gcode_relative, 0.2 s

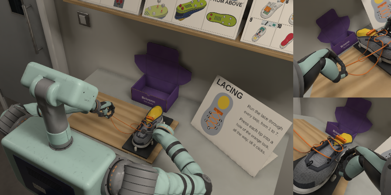R 500 -43 65, 2 39 -92, 98 16 8, 0, tips 15 33 90, 18 45 92, 6 38 53. L 464 176 120, 15 -24 -96, -99 -3 -14, 0, tips 15 -34 91, 16 -43 93, 5 -38 52. Base. Camera -366 -492 1150, 66 37 -65, 49 -87 0

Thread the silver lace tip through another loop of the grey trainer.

T1 G91 G1 X0.0 Y0.0 Z0.0 A-0.2 B-0.1 C0.3 S0.0
T2 G91 G1 X-0.3 Y0.9 Z-0.1 A0.0 B0.0 C0.0 S0.3
